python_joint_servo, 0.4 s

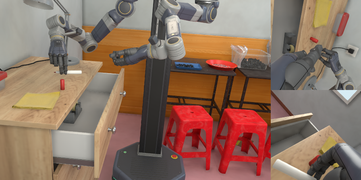R joints 91 47 -59 92 71 -82 -38, 434 -446 1012, 7 6 -100, 93 35 9, 12, tips 15 25 124, 24 52 126, 6 53 125, -10 41 57, -21 40 52. L joints -41 90 119 46 138 104 -144, 495 -196 1164, -57 -76 33, -21 52 83, 0, tips 65 -96 80, 23 -80 105, 5 -84 111, -13 -78 106, -32 -69 91. Torso joints 667. Camera 1514 -71 1371, -93 -4 -36, -7 100 6
right.servo_j([1.581, 0.821, -1.021, 1.602, 1.245, -1.427, -0.657])
right.gripper.move(0.012)
right.move_thumb(0.015, 0.025, 0.124)
right.move_index(0.024, 0.052, 0.126)
right.move_middle(0.006, 0.053, 0.125)
right.move_ring(-0.010, 0.041, 0.057)
right.move_little(-0.021, 0.040, 0.052)
left.servo_j([-0.710, 1.575, 2.085, 0.809, 2.403, 1.818, -2.512])
left.gripper.move(0.000)
left.move_thumb(0.065, -0.096, 0.080)
left.move_index(0.023, -0.080, 0.105)
left.move_middle(0.005, -0.084, 0.111)
left.move_ring(-0.013, -0.078, 0.106)
left.move_little(-0.032, -0.069, 0.091)
torso.move(0.667)

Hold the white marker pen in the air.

right.servo_j([1.545, 0.769, -1.024, 1.799, 1.289, -1.383, -0.656])
right.gripper.move(0.000)
right.move_thumb(0.017, 0.040, 0.121)
right.move_index(0.022, 0.044, 0.123)
right.move_middle(0.006, 0.049, 0.123)
right.move_ring(-0.010, 0.042, 0.056)
right.move_little(-0.021, 0.041, 0.051)
left.servo_j([-0.659, 1.491, 2.068, 0.645, 2.379, 1.750, -2.487])
left.move_thumb(0.065, -0.095, 0.080)
left.move_index(0.023, -0.080, 0.104)
left.move_middle(0.004, -0.084, 0.111)
left.move_little(-0.032, -0.068, 0.091)
